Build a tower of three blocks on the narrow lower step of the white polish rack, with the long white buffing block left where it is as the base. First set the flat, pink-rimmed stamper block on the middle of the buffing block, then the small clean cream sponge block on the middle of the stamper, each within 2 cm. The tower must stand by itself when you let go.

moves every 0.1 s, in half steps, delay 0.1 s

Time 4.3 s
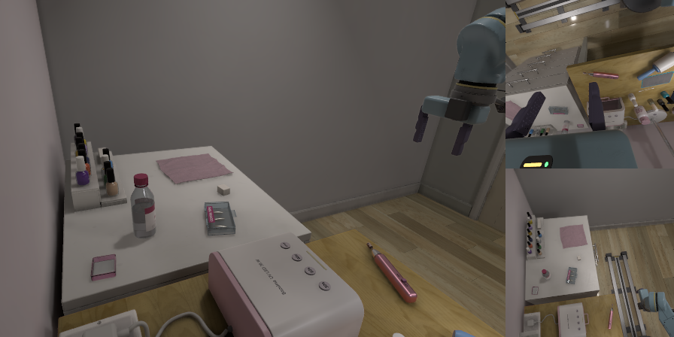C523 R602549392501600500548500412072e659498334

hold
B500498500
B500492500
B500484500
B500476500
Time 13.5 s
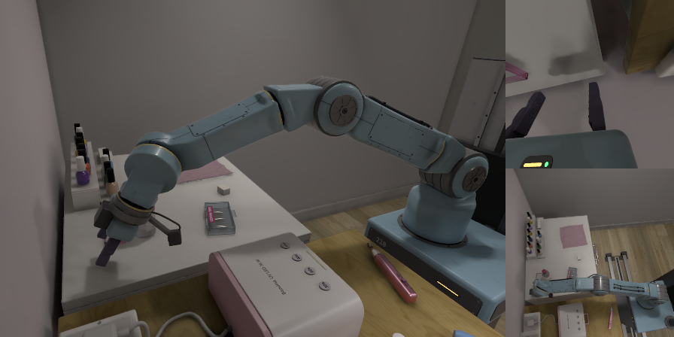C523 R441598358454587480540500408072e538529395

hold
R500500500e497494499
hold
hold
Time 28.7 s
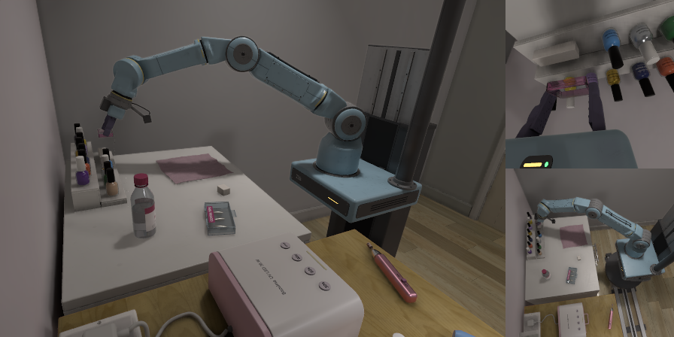C523 R394581477462590479547500412053e492517500

R482536517
R491520505
hold
R500500500
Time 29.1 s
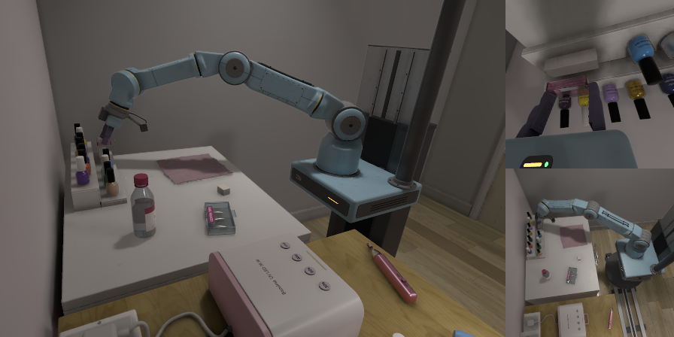C523 R389590483462590479547500412053e488526503

hold
R500502500
R496512497
R494522497
R494528497
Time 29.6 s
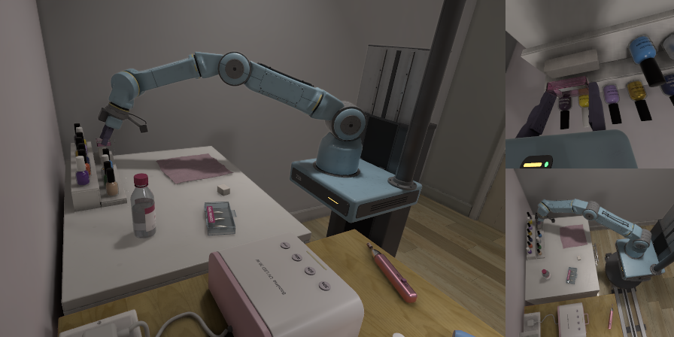C523 R389591483462590479547500412053e488528503

R497526499
R497520499
R498514501
R500508500
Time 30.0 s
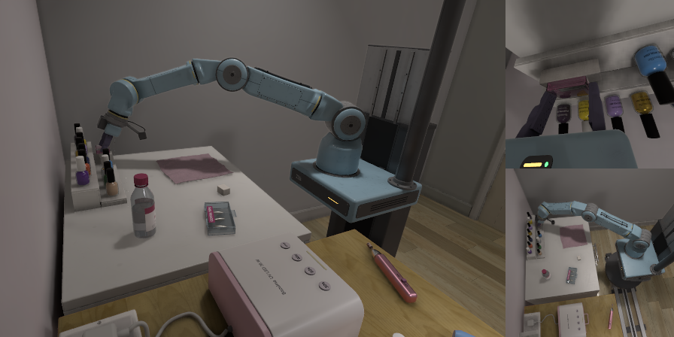C523 R388596482462590479547500412053e486532503

hold
hold
hold
R500502500498500501500
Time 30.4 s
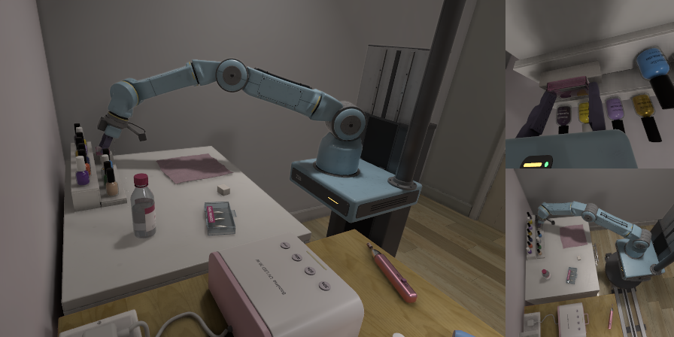C523 R388597482462590479547500412053e486532503

R500502500498500501515
hold
hold
hold
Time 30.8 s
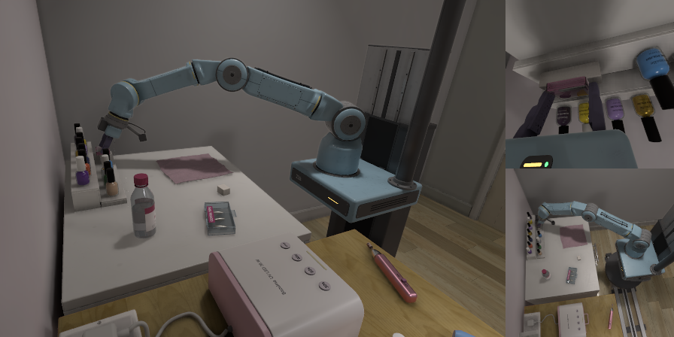C523 R388597482461590479547500412061e486531503

hold
hold
R502498499
R504498495
R508484498
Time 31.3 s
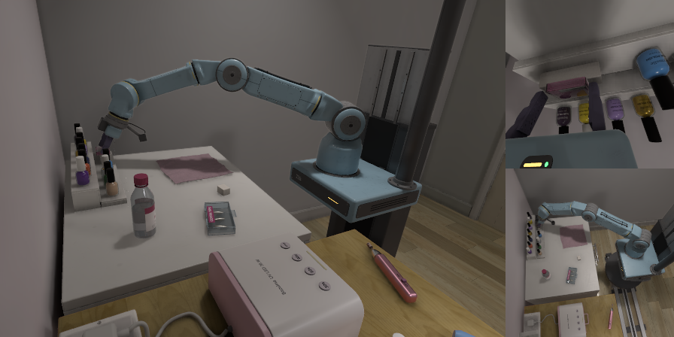C523 R388597482461590479547500412068e486531503

R515462506
R532450517
R555458525
R571470525
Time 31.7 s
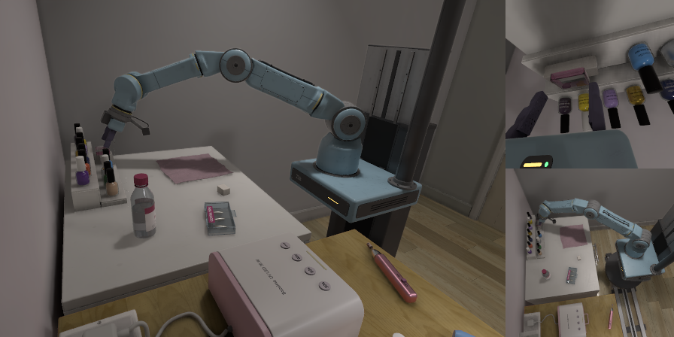C523 R392591483461590479547500412068e490522504

R584484506502498499500
R593494483502494499500
R601500467500492500500
R600504463499492498500
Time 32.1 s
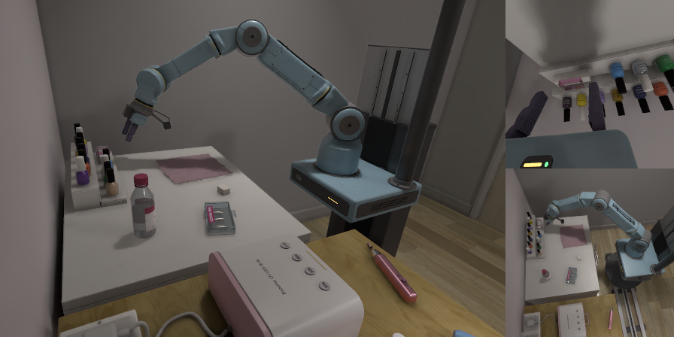C523 R410586484461590478549500413068e501502508

R599506456499492498500
R602504453500492500500
R599504452502492499500
R598506450501492497500
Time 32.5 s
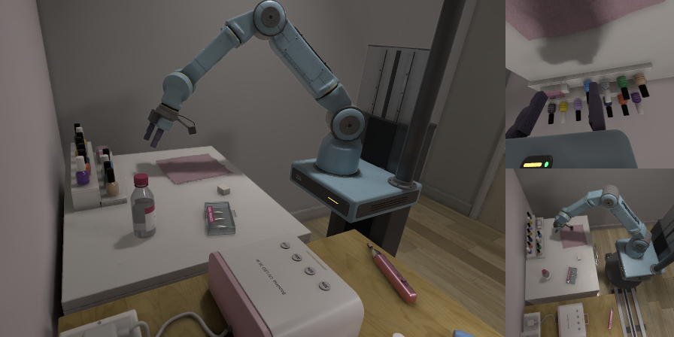C523 R432587475462589476554500416068e512489507

R596508451499492498500
R598508450500492500482
R596508451500492500500
R595510452500492500500
